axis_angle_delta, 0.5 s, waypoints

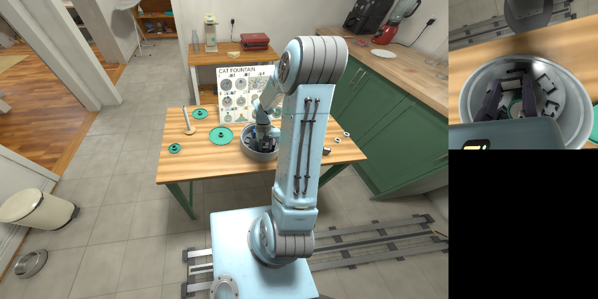R 426 -56 928, -42 -1 -91, 0 100 -1, 35. Base. Camera 14 175 1490, 60 -7 -80, -12 -99 0

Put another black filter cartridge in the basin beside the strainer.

position: 0.0 -0.1 -0.9; rotation: -0.05 0.25 -0.97 0.1; gripper: 2.6
base: 0.0 -0.1 0.0
